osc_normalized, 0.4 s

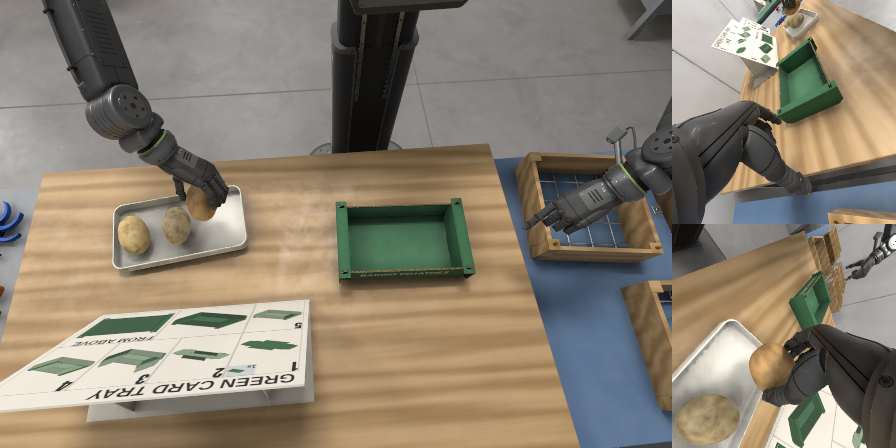R 350 -428 126, 35 -18 -92, 10 98 -15, 53, tips 13 7 105, 18 73 105, 3 71 105, -11 66 102, -23 68 92. L 479 230 142, 0 0 -100, -27 96 0, 61, tips 12 11 103, 13 -89 104, 5 -37 62, -8 -34 55, -18 -33 50. Base. Camera 685 -216 745, -37 6 -93, 12 99 2

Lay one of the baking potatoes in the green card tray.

[0.049, 0.208, 0.108, 0.020, -0.004, 0.028, 0.06, 0.000, 0.000, 0.000, 0.000, 0.000, 0.000, 0.000, 0.000, 0.000, 0.000, 0.000, 0.000, 0.000, 0.000, 0.000, 0.000, 0.000, 0.000, 0.000, 0.000, 0.000, -0.52, 0.000, 0.000, 0.000, 0.000, 0.000, 0.000, 0.000, 0.000, 0.000, 0.000, 0.000, 0.000, 0.000, 0.000, 0.000, 0.000, 0.000, 0.000]
